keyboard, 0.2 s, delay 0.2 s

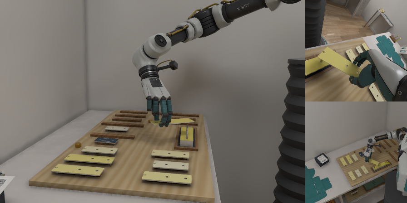R 31 236 870, 1 100 0, 39 0 -92, 36, tips 14 21 124, 24 72 125, 6 72 125, -10 42 56, -22 42 51. Base. Camera 341, 0 20 98, 100 -2 0

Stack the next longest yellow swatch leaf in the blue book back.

> d31 w5 q14 x15
